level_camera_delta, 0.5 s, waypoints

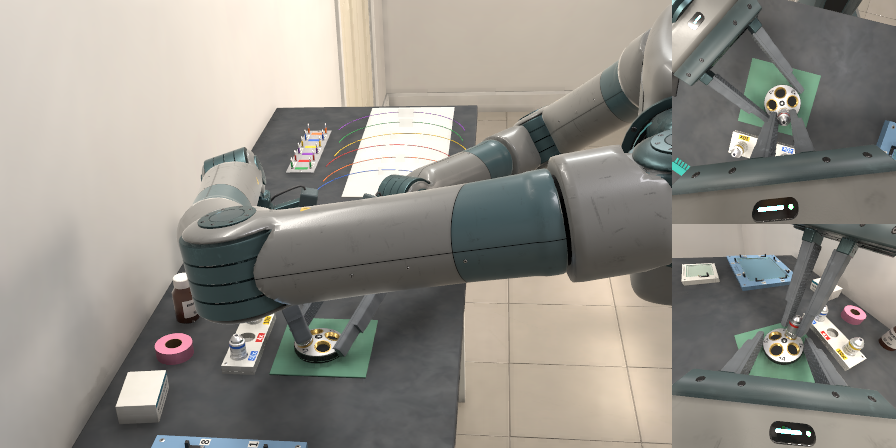R -76 775 1183, -54 53 -65, -77 0 64, 75. L -105 750 1172, 25 97 7, 25 1 -97, 22. Base. Camera 1650, -3 45 89, 100 7 0

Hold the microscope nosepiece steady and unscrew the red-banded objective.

R500500500500500500493 L499498500463359490493 B500500500
